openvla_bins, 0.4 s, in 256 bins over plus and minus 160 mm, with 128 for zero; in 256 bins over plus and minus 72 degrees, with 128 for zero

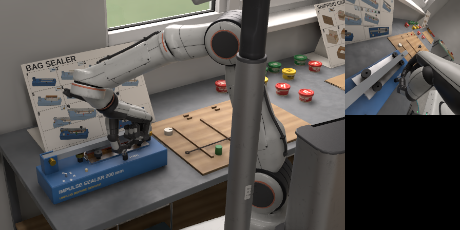R -133 106 1497, 4 91 40, 64 -33 69, 0, tips 25 55 153, 26 78 156, 9 64 89, -15 61 79, -31 60 72. Base. Camera 887, 1 -88 -47

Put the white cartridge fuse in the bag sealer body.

128 129 129 129 130 125 0 128 128 128 128 128 128 128 128 128 128 128 128 128 128 128 128 128 128
